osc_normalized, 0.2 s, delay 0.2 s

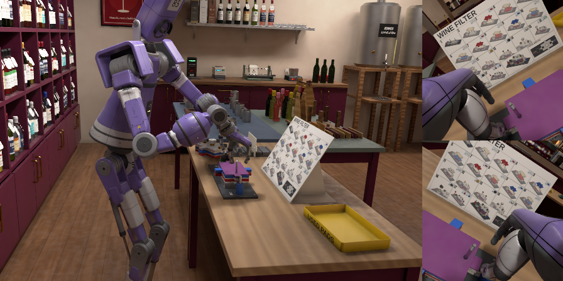R 478 -98 138, -4 8 -100, 91 40 0, 24, tips 15 19 124, 15 74 125, 6 43 74, -10 40 66. L 396 81 138, 4 -8 -100, -91 -41 -1, 24, tips 15 -20 124, 15 -74 125, 6 -44 74, -10 -40 66. Base. Camera 758 -1631 618, -24 94 -25, 96 26 4

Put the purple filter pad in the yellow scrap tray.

[-0.005, 0.001, -0.062, 0.000, 0.000, 0.000, 0.49, 0.000, 0.000, 0.000, 0.000, 0.000, 0.000, 0.000, 0.000, 0.000, 0.000, 0.000, 0.000, 0.003, -0.007, -0.062, 0.000, 0.000, 0.000, 0.50, 0.000, 0.000, 0.000, 0.000, 0.000, 0.000, 0.000, 0.000, 0.000, 0.000, 0.000, 0.000, 0.000, 0.000, 0.000]
